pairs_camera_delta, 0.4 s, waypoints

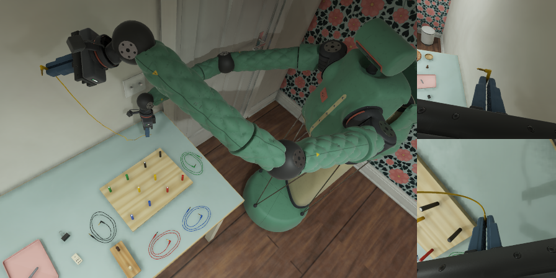R -334 -27 1478, -11 77 63, -31 -63 71, 5. L -354 -159 617, -95 20 24, -16 -97 18, 5. Camera 1328, 12 -55 -82

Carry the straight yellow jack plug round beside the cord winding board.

R: position x=-9 y=+17 z=+30 rotation rx=+0.1 ry=-0.1 rz=+0.2 grip=-5 | L: position x=+1 y=+2 z=+0 rotation rx=+0.1 ry=+0.0 rz=+0.0 grip=-5
